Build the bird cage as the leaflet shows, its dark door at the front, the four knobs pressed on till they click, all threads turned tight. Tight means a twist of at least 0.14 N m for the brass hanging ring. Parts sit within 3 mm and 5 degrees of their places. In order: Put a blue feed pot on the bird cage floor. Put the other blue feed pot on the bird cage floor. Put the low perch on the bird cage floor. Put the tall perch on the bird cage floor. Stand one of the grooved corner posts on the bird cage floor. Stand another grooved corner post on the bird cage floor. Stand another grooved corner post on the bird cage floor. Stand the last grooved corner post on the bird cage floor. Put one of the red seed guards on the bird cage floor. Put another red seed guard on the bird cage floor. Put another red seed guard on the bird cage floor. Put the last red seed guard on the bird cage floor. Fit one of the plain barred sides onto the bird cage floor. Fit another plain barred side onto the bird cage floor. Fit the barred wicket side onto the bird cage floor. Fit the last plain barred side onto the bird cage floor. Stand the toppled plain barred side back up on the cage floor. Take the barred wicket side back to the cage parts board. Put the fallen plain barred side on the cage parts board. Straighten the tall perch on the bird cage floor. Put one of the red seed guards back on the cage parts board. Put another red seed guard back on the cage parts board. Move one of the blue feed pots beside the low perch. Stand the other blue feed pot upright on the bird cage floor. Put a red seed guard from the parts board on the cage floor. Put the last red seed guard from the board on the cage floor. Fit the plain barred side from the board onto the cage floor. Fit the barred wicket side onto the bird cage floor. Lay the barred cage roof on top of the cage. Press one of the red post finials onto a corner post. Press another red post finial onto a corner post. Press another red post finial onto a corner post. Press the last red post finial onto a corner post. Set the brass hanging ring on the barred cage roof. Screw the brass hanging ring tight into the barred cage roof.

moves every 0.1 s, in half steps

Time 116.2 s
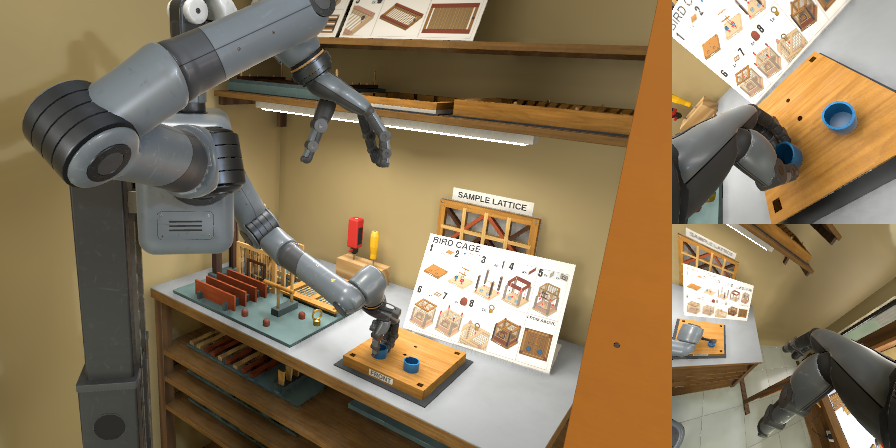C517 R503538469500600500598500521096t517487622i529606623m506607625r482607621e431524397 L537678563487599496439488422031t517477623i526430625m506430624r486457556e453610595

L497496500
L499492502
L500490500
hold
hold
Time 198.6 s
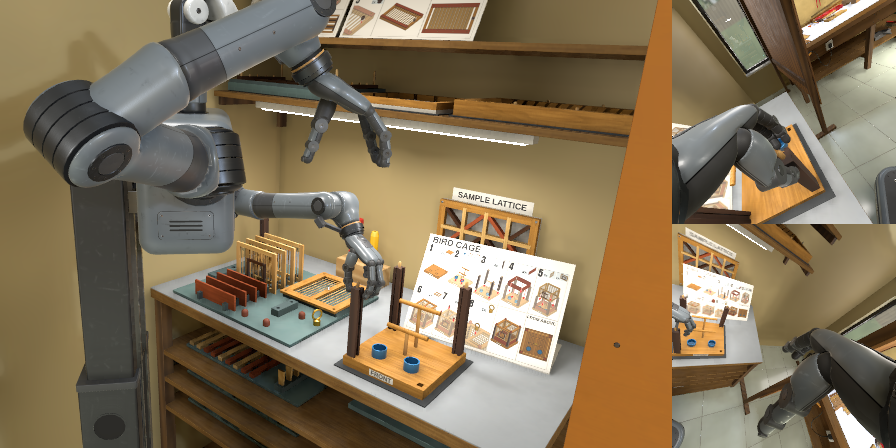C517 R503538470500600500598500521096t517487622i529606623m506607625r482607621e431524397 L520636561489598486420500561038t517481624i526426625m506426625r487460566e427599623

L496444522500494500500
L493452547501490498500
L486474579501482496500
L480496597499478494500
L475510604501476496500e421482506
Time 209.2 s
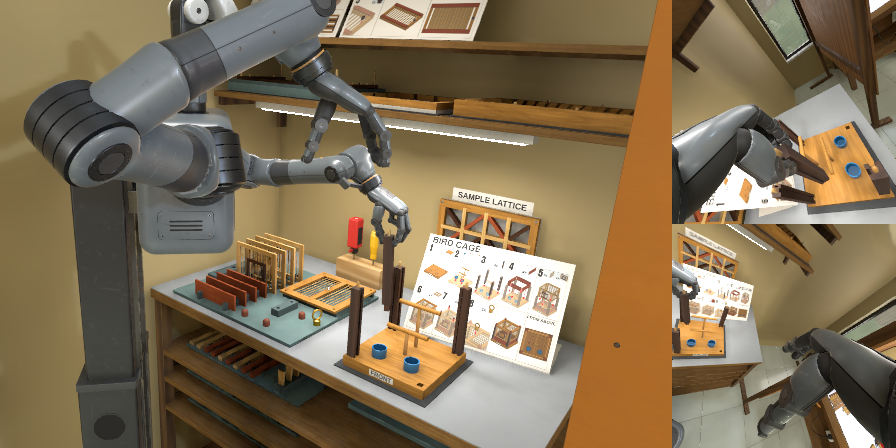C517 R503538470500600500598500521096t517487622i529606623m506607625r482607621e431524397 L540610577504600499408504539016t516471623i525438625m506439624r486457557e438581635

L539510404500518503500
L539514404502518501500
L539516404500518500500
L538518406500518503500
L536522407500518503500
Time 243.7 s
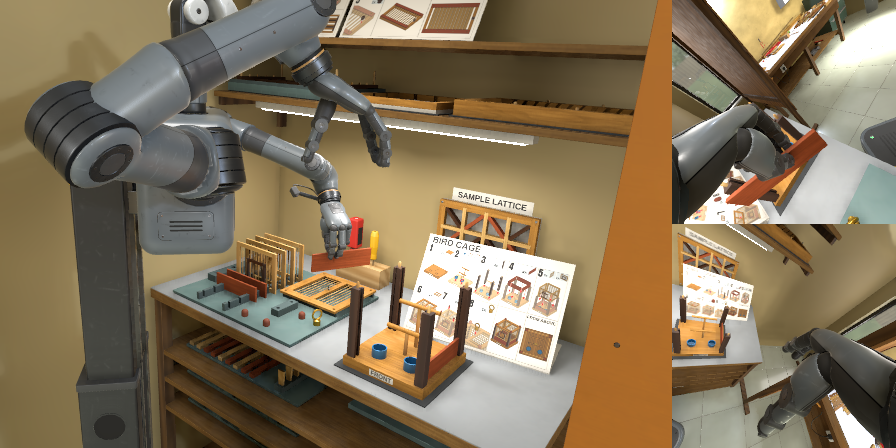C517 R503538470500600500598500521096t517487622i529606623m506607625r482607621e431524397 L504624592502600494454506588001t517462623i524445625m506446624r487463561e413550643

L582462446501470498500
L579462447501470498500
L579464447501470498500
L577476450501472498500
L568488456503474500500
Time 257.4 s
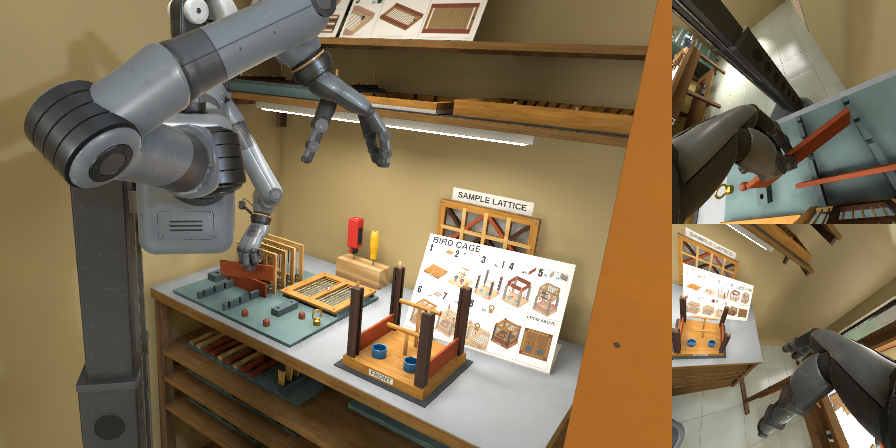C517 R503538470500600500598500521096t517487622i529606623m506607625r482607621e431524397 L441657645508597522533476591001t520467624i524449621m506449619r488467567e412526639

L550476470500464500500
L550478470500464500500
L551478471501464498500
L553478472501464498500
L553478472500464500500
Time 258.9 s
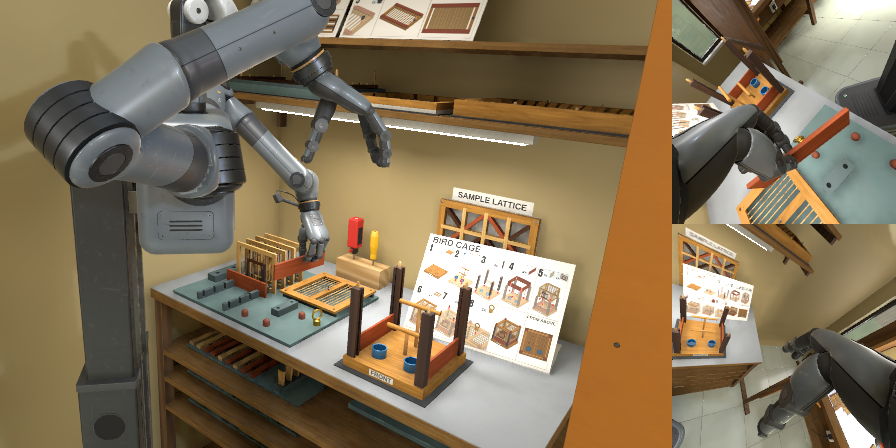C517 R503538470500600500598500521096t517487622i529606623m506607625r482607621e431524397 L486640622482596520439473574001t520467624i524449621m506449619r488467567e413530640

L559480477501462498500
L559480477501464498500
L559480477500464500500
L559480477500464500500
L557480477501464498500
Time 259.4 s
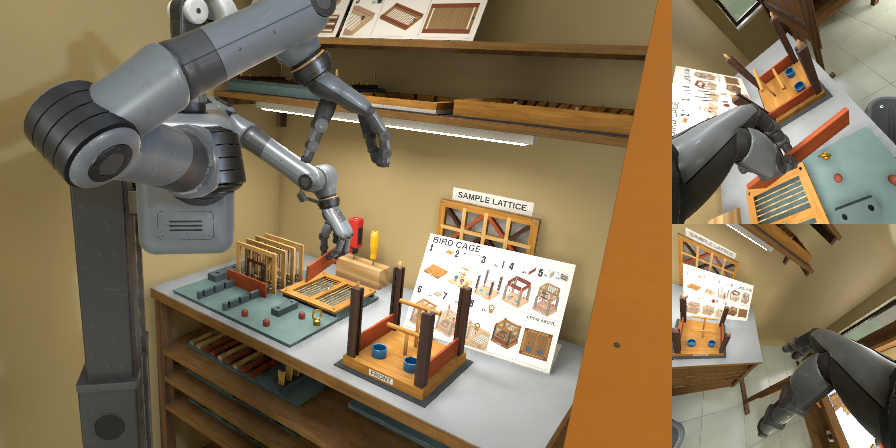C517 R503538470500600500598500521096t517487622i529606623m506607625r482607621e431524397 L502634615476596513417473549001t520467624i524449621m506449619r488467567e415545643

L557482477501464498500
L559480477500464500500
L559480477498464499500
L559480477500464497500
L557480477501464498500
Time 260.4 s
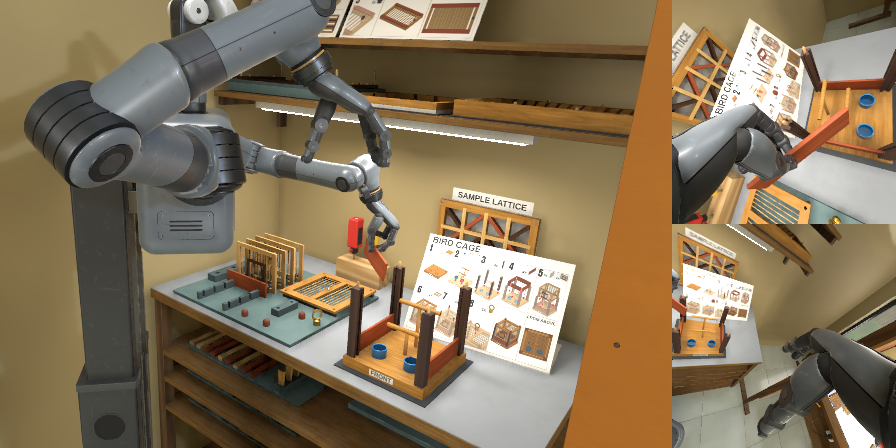C517 R503538470500600500598500521096t517487622i529606623m506607625r482607621e431524397 L535623603474596496405474484001t520466624i524449622m506449619r488467567e440571638

L558478479500464497500
L558478479500464497500
L557480480501464498500e564506471
L559480481502464497500
L559480481502464497500
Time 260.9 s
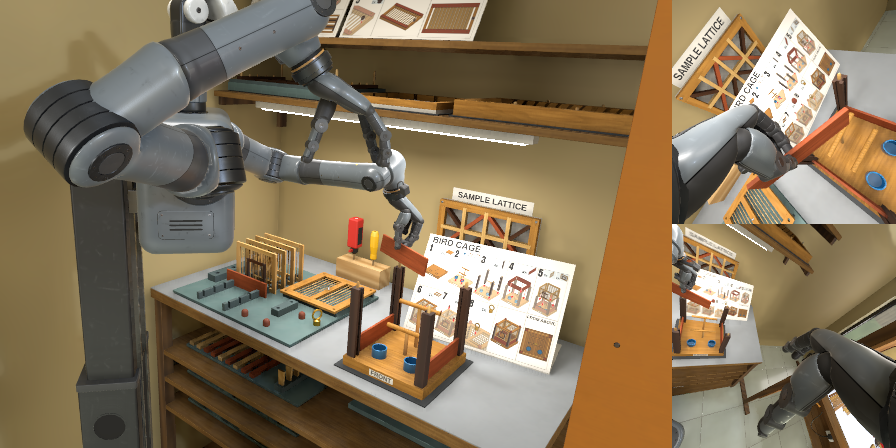C517 R503538470500600500598500521096t517487622i529606623m506607625r482607621e431524397 L551618597479597488416475452001t520466624i524449622m506450619r488467567e458575630

L557482480501464498500
L557486480501466498500
L553496482501468498500
L546508485503472500500
L529520491501484498500
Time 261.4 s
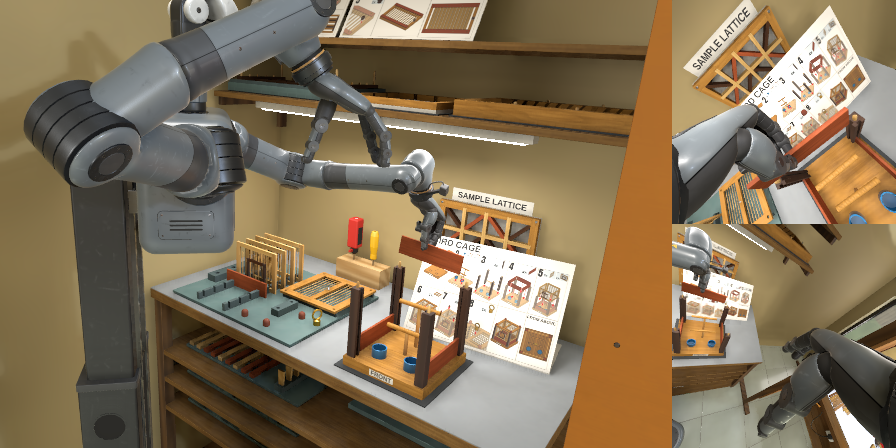C517 R503538469500600500598500521096t517487622i529606623m506607625r482607621e431524397 L566616592484597483435476428001t520466624i524449622m506450619r488467567e474575618

L512524497501494498500
L500518500501498498500
hold
hold
hold
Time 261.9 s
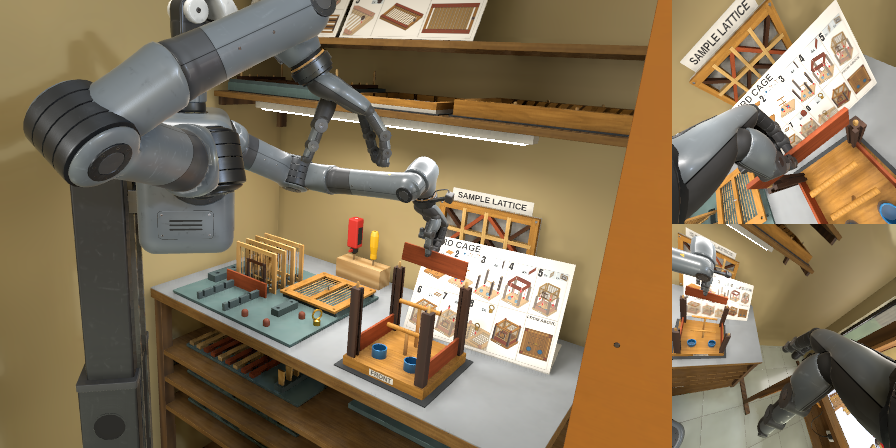C517 R503538470500600500598500521096t517487622i529606623m506607625r482607621e431524397 L568620591485597483437478426001t520466624i524449622m506450619r488467567e475577616

hold
L498504499500502497500
L498506499500504493500
L497508498500504493500
L497508498502504494500
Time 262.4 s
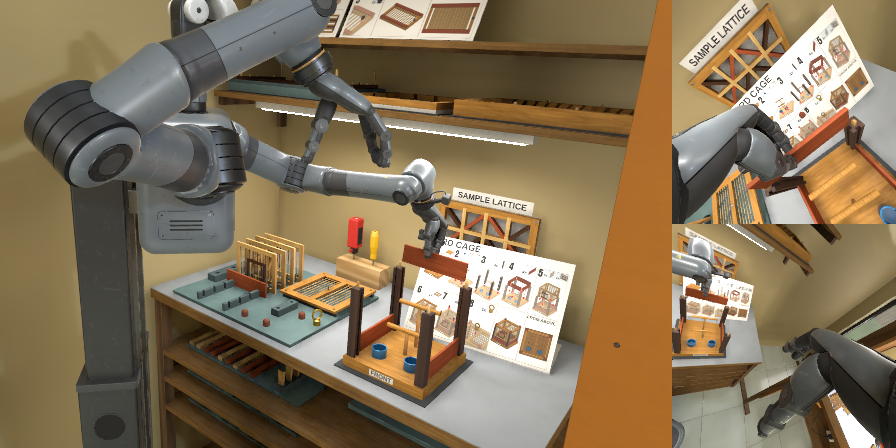C517 R503538470500600500598500521096t517487622i529606623m506607625r482607621e431524397 L568621591488598484435480427001t520466624i524449622m506450619r488467567e473578617

L497508498502504494500
L497508498500504493500
hold
L500500500
hold
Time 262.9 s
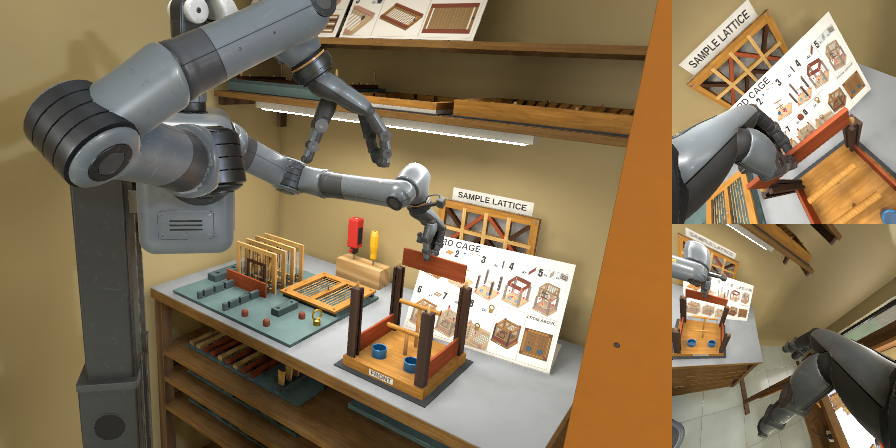C517 R503538470500600500598500521096t517487622i529606623m506607625r482607621e431524397 L567622591492599485432484428001t520466624i524449622m506450619r488467567e471579618

hold
hold
L500506500
L499510502
L499512502
L499512502
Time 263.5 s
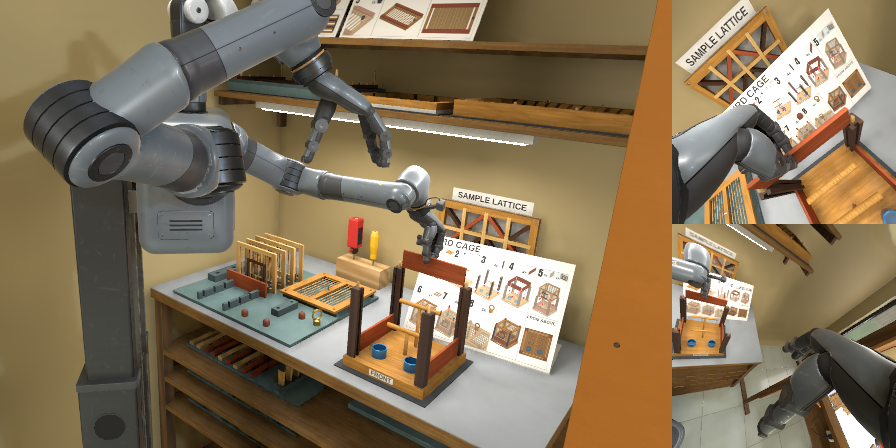C517 R503538470500600500598500521096t517487622i529606623m506607625r482607621e431524397 L567625591492599485432483429001t520466624i524449622m506450619r488467567e470580618

L498514499
L498514499
L500508500
hold
hold
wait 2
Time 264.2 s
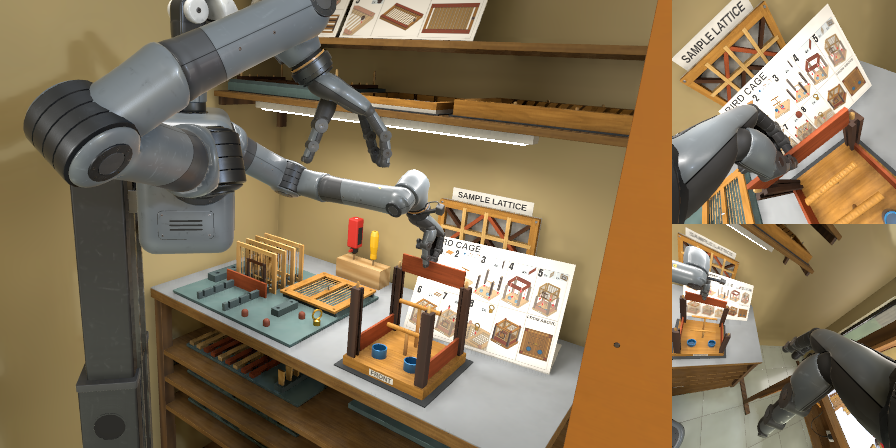C517 R503538470500600500598500521096t517487622i529606623m506607625r482607621e431524397 L567627591492599485432484428001t520466624i524449622m506450619r488467567e470581618

L500522500
L500548500e498510496
L498572499e496516492
L499584502
L499592502501500498500
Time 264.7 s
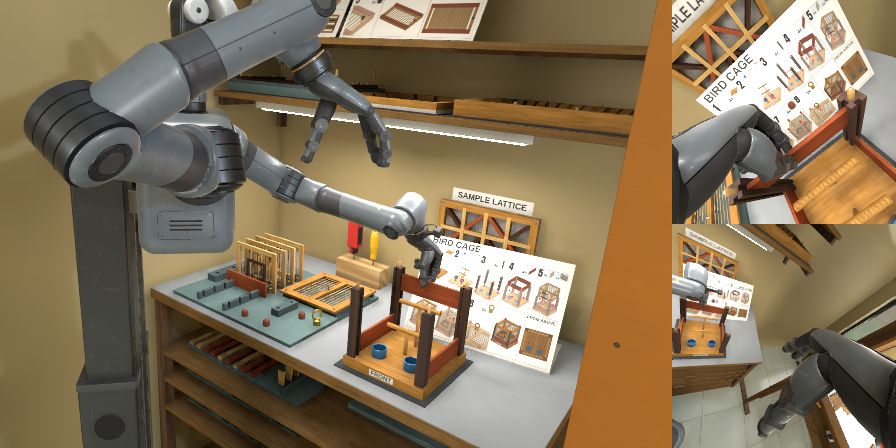C517 R503538470500600500598500521096t517487622i529606623m506607625r482607621e431524397 L567644591492599485432483429001t520466624i524449622m506450619r488467567e469585616

L500594500
L498592499
L498588499
L498576499e505518476
L499562502
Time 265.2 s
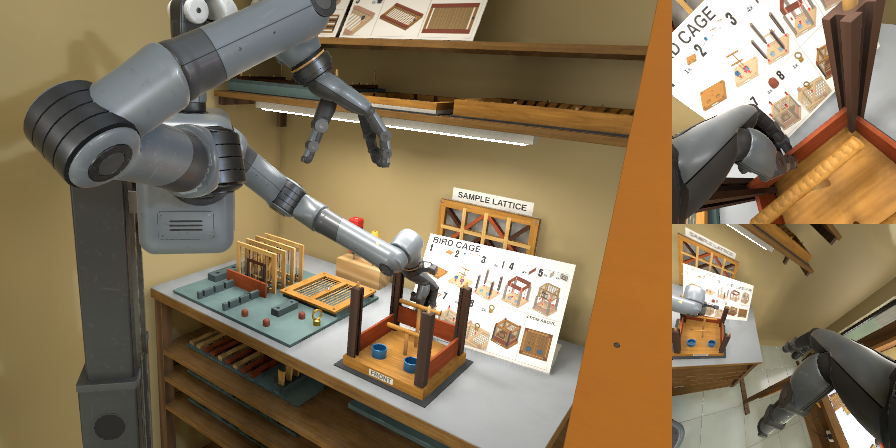C517 R503538469500600500598500521096t517487622i529606623m506607625r482607621e431524397 L567667591492599485432484429001t520467624i524449622m506450619r488467567e469592608

L499544502503500500500
L497530500
L500514500
hold
hold
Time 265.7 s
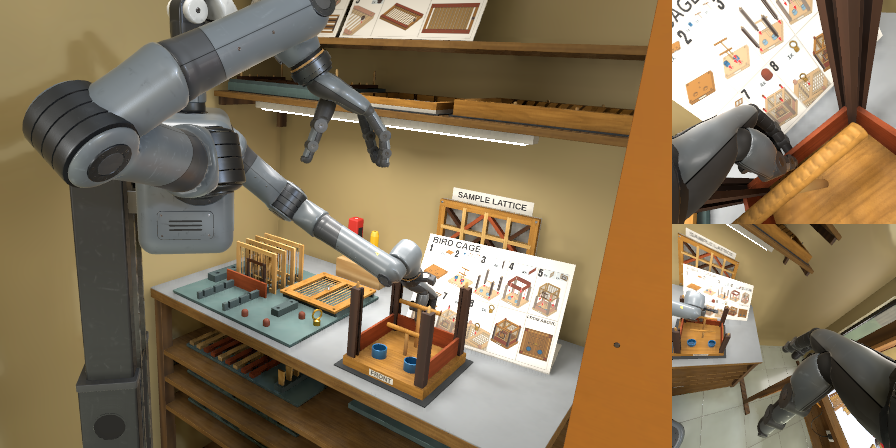C517 R503538469500600500598500521096t517487622i529606623m506607625r482607621e431524397 L567672591492599487432485429001t520467624i524449621m506450619r488467567e470594605

hold
Lt499500499i500502499m500501500
L499500502t499500500i500501500
L499482502t500499500i500499500m500499500
L500458500t501499500i500498500m500498500
L500436500t501500500i500498500m500497500
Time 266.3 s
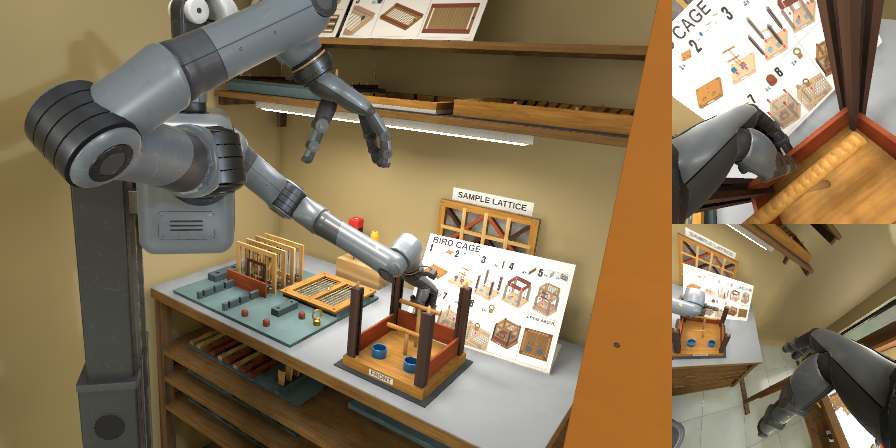C517 R503538470500600500598500521096t517487622i529606623m506607625r482607621e431524397 L567666591492599486432485428005t520469625i524447622m506448619r488467567e469593607

L499424502500502500500t500501499i500498500m500497500
L496410505499504502500t499506499i501494501m500493501r500499500e494470538
L494398508499508502500t498509499i501486502m500486503r500496500e494462545
L490394513500514500500i501487502m500487504r500496501e488460546
L487396518500520500500t498504500i501490502m500490504r500496500
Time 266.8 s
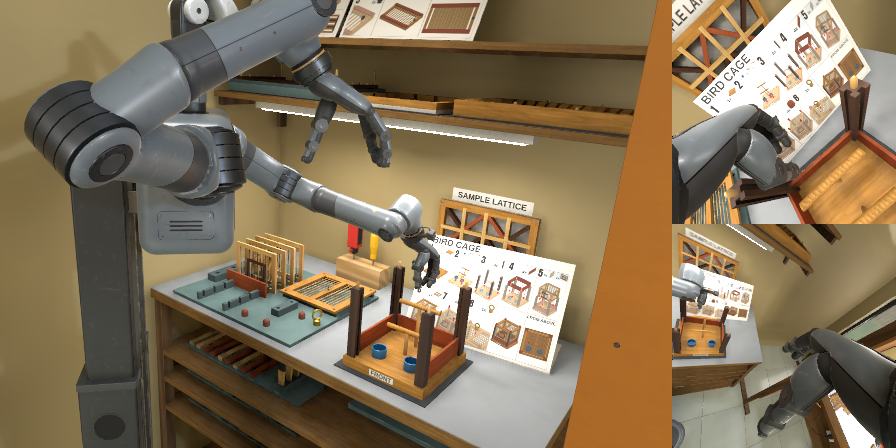C517 R503538469500600500598500521096t517487622i529606623m506607625r482607621e431524397 L565640593492599487426485434027t518477623i525433624m506434623r487463568e467585618

L480406527500528500500m500495502r500497499
L473420533502534501500t499500500m500497501r500497499
L469438535502536501500i500499500
L469456535500538500500
L467472531500538500500
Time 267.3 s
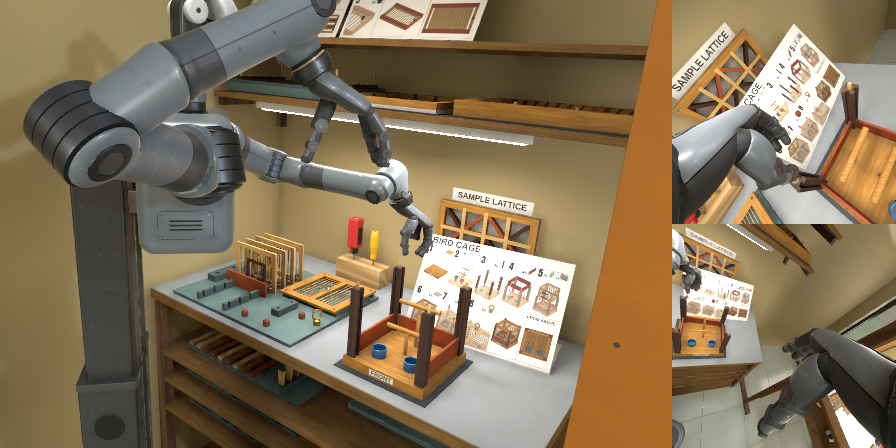C517 R503538470500600500598500521096t517487622i529606623m506607625r482607621e431524397 L557623602488599492409486461031t517478623i526430625m506430624r487460567e457575631

L466482529500536500500
L465490531500536500500
L463494530500536500500e454466528
L459498525500536500500
L456502522500536500500
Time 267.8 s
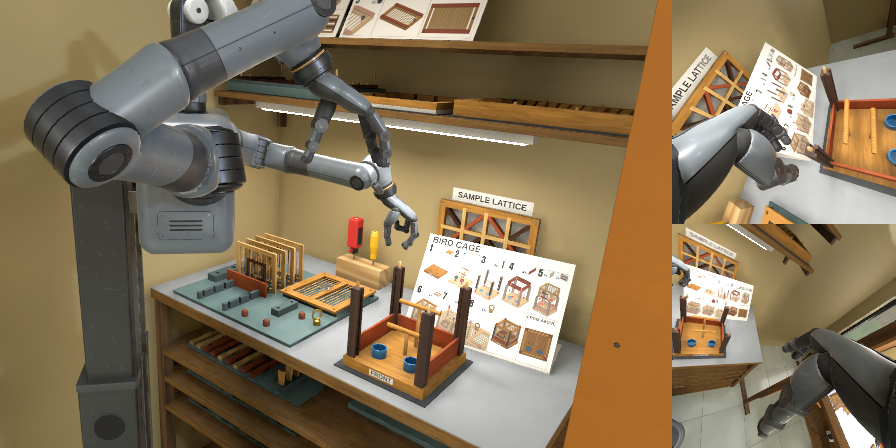C517 R503538470500600500598500521096t517487622i529606623m506607625r482607621e431524397 L547621610487599496401487495031t517478623i526430625m506430624r487460567e444567639

L454504521500536500500
L450506520499536502500
L447508518499538502500
L444510515500538500500
L440514510500536500500
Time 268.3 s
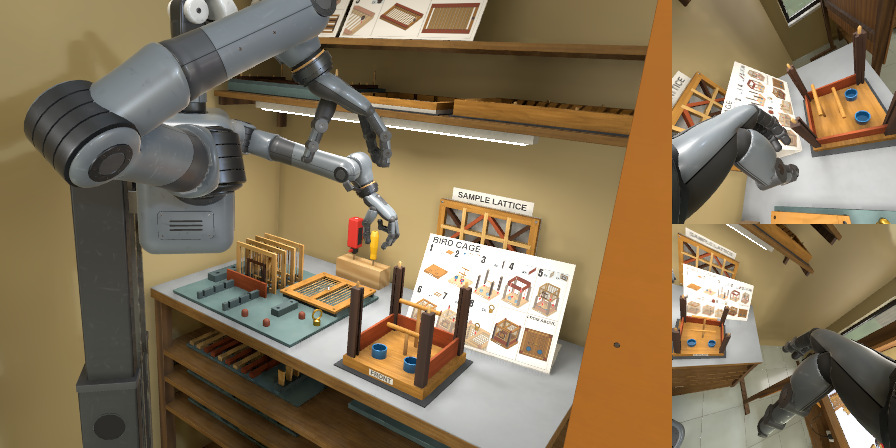C517 R503538470500600500598500521096t517487622i529606623m506607625r482607621e431524397 L532623615487599501405487530031t517478623i526430625m506430624r487460567e431558643

L437516511502536501500
L434518511502536501500
L431520509499536502500
L427524511499538502500
L426524512502538501500
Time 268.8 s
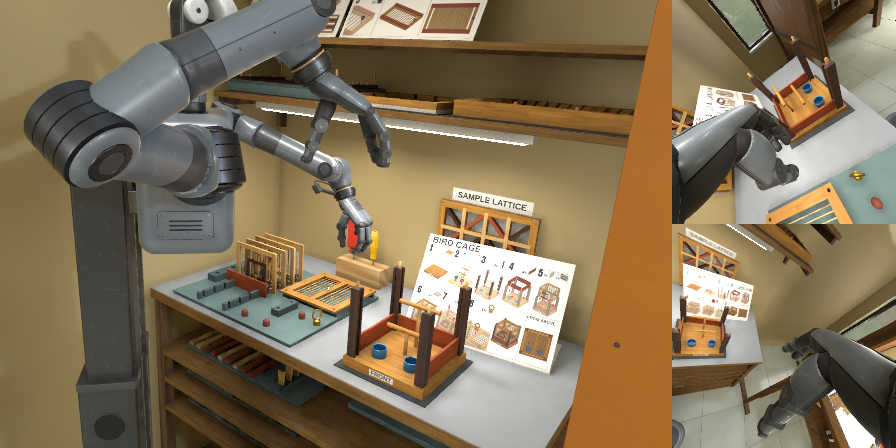C517 R503538470500600500598500521096t517487622i529606623m506607625r482607621e431524397 L513629618488599507422486560031t517478623i526430625m506430624r487460567e420546643

L425528514502536501500
L424528516500536503500
L422530517500538503500
L424530521502538501500
L425530524502536501500
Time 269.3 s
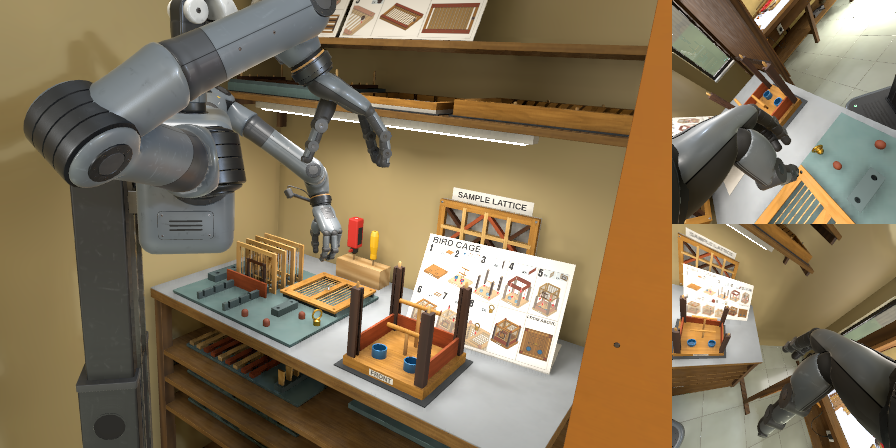C517 R503538470500600500598500521096t517487622i529606623m506607625r482607621e431524397 L492637623491599512447485584031t517478623i526430625m506430624r487460567e415535642

L425530527502536501500
L426532530502538501500
L426532532502538501500
L428530534502536501500
L429528535502536501500
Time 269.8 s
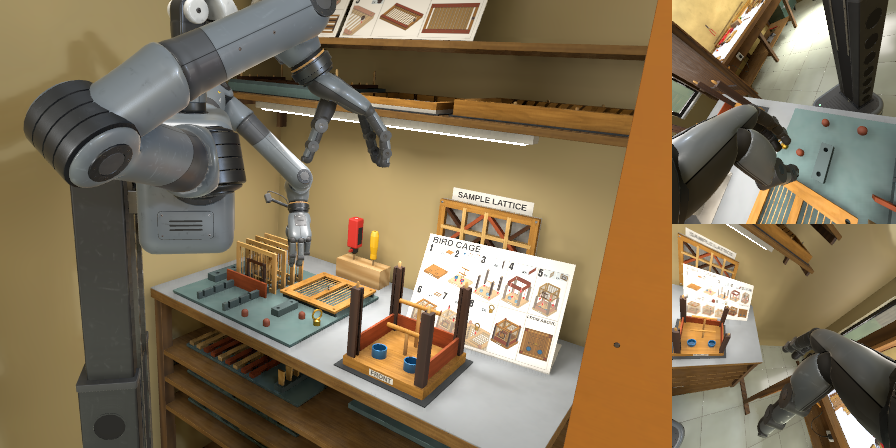C517 R503538470500600500598500521096t517487622i529606623m506607625r482607621e431524397 L472645632496599516479484596031t517478623i526430625m506430624r487460567e413529640

L433526537502538501500
L435526541503538500500
L436526542504536501500
L439524542504536501500
L441522543503536500500
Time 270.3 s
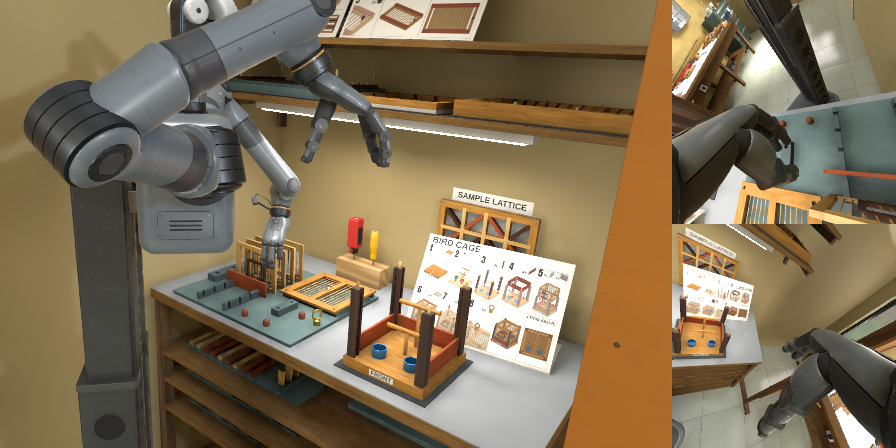C517 R503538470500600500598500521096t517487622i529606623m506607625r482607621e431524397 L454652643502598519514481597031t517478623i526430625m506430624r487460567e413529640

L443522547503536500500
L444524548503538500500
L445524547503536500500
L446524549503536500500
L447526551503536500500
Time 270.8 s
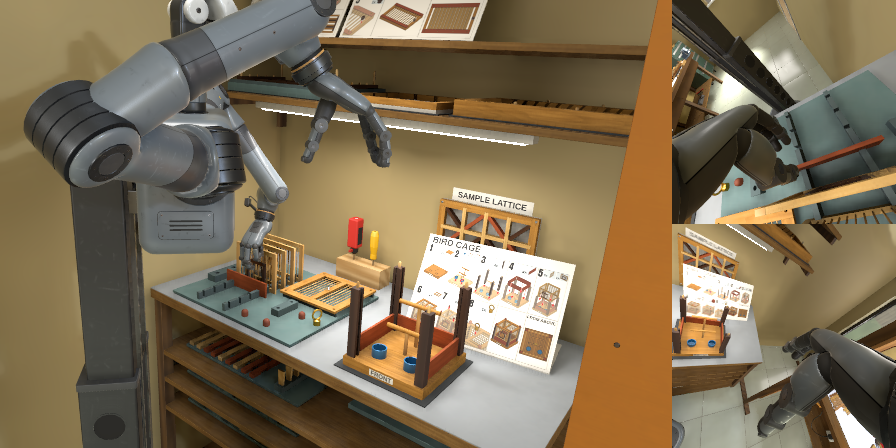C517 R503538470500600500598500521096t517487622i529606623m506607625r482607621e431524397 L439659657509598518546479586031t517478623i526430625m506430624r487460567e411532640

L454532548503532500500
L462536541503528500500
L477536525503518500500
L490530510
L499518502
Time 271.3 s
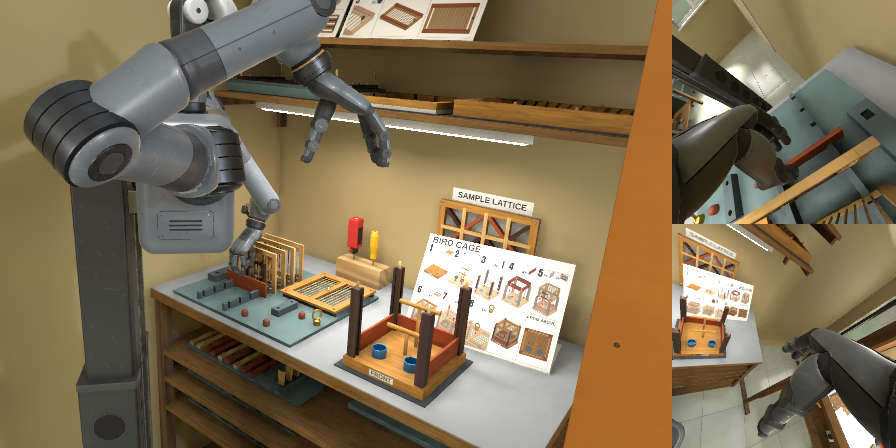C517 R503538470500600500598500521096t517487622i529606623m506607625r482607621e431524397 L432667664513598518560478577031t517478623i526430625m506430624r487460567e408540641

hold
hold
hold
hold
L500518500498500499500
L500536500
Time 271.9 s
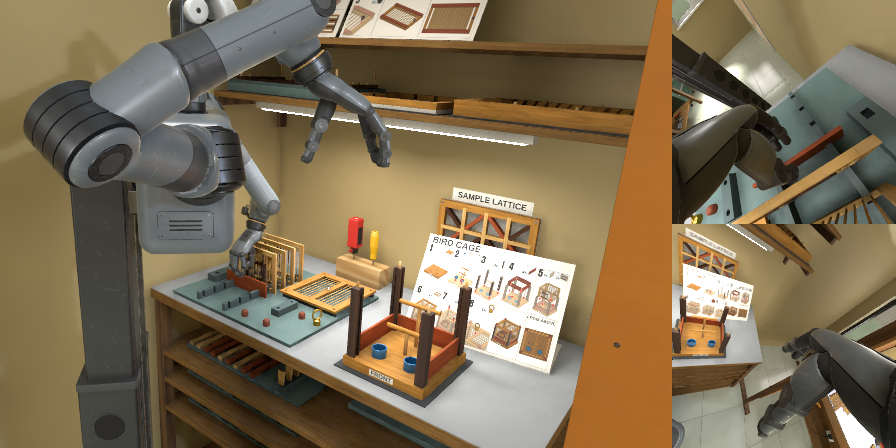C517 R503538469500600500598500521096t517487622i529606623m506607625r482607621e431524397 L432669664513598518560478577031t517478623i526430625m506430624r487460567e408543642

L500538500e500538503
L500530500
L501516498
hold
hold
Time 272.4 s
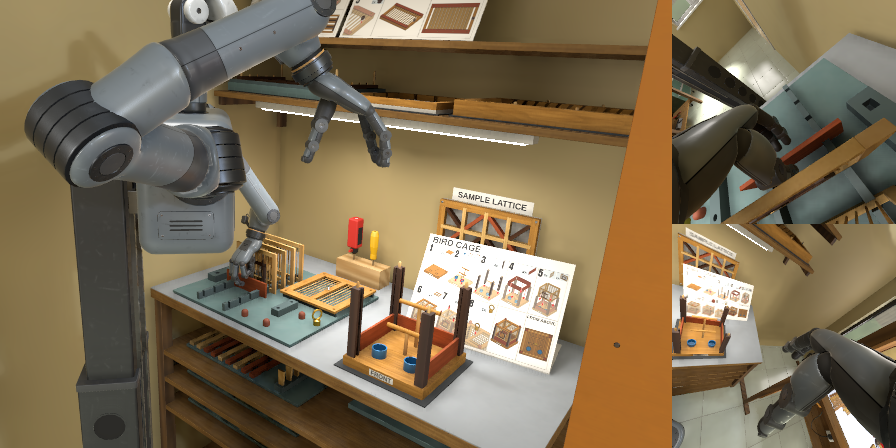C517 R503538470500600500598500521096t517487622i529606623m506607625r482607621e431524397 L432676664513598517560478577031t517478623i526430625m506430624r487460567e408549642

L500500500
Lt501492500i499507500m500507500
Lt501489501i499508500m500509499
Lt501491500i499509499m500510498
Li499510498m500510497
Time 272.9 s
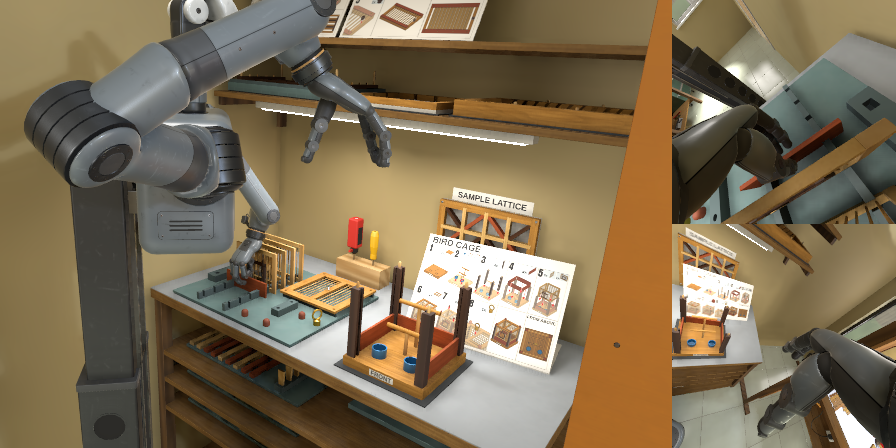C517 R503538470500600500598500521096t517487622i529606623m506607625r482607621e431524397 L432676664513598517560478577014t518469624i525437624m506438623r487460567e408549642

Li499511497m500510497
Lt500499500i499510497m500510497
Lt500498500i499508498
Lt500497500i499508497m500507497
Lt501494499i499510496m500509496
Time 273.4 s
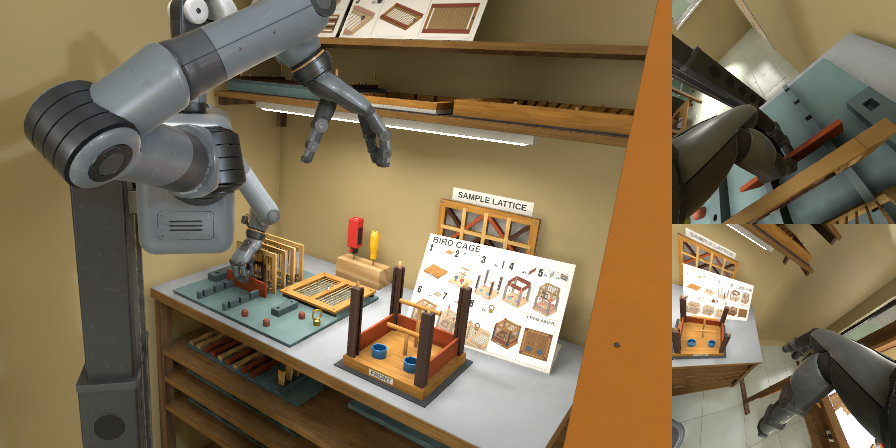C517 R503538470500600500598500521096t517487622i529606623m506607625r482607621e431524397 L432676664513598517560478577004t518470624i524450622m506450620r487460567e408549642

Lt501491498i499511494m500509495
Lt502488497i499511494m500509495
Lt502485496m500508495
Lt503482494i499509495m500507495
Lt504480492i499508495m500506494r500505499
Lt504478491i499507496m500505495
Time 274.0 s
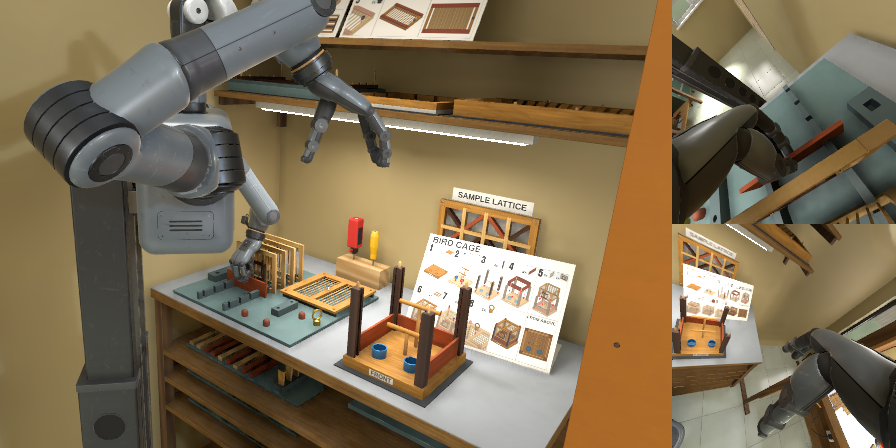C517 R503538470500600500598500521096t517487622i529606623m506607625r482607621e431524397 L432676663513598517560478577001t518470624i524452620m506451619r487462566e408549642

Lt504476491i500506496m500505495r500505499
Lt504475492r500503501
Lt503479495i499507497m500506497r500502502
Lt503483497i499508497m500508497
hold
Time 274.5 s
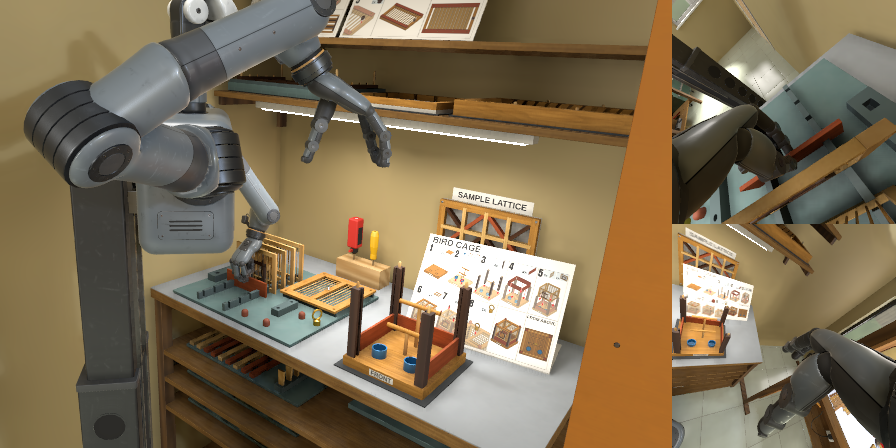C517 R503538469500600500598500521096t517487622i529606623m506607625r482607621e431524397 L432676663513598517560478577001t519468625i524450621m506450620r488467568e408549642

hold
hold
hold
L500482500
L501460498
L511448488
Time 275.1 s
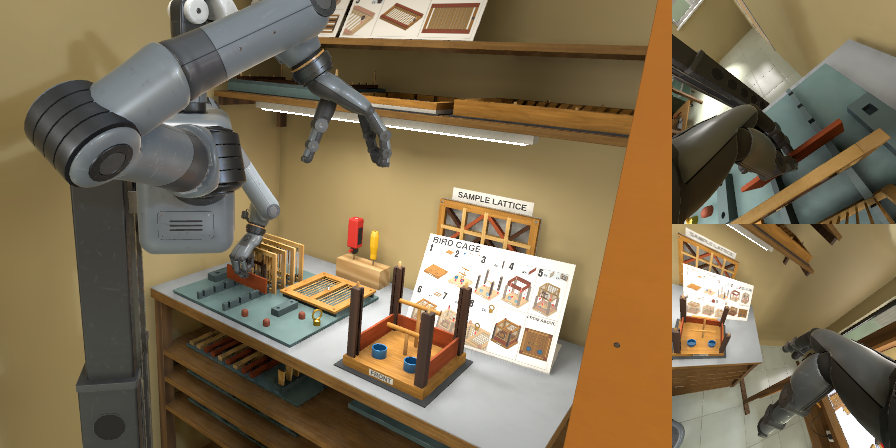C517 R503538470500600500598500521096t517487622i529606623m506607625r482607621e431524397 L433670663513598517560478577001t519468625i524450621m506450620r488467568e408544642

L523444472
L540446453500502500500
L557450437
L565458429
L566464427
